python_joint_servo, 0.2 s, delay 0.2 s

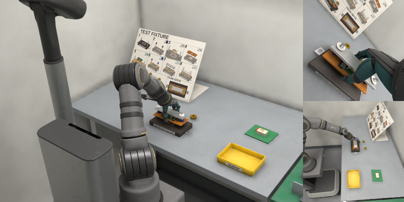R joints -50 29 -24 105 -26 18 56, 516 209 52, 0 0 -100, 100 -2 0, 50, tips 12 8 104, 20 71 105, 5 71 105. Torso joints 463. Base. Camera -611 -636 952, 66 56 -50, 62 -78 -5
arm.servo_j([-0.872, 0.502, -0.423, 1.838, -0.451, 0.313, 0.972])
arm.gripper.move(0.050)
arm.move_thumb(0.012, 0.008, 0.104)
arm.move_index(0.020, 0.071, 0.105)
arm.move_middle(0.005, 0.071, 0.105)
torso.move(0.463)
base.move(0.000, 0.000, 0.000)

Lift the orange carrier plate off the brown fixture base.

arm.servo_j([-0.865, 0.480, -0.416, 1.837, -0.445, 0.333, 0.961])
arm.gripper.move(0.036)
arm.move_thumb(0.014, 0.031, 0.101)
arm.move_index(0.019, 0.059, 0.104)
arm.move_middle(0.005, 0.060, 0.103)
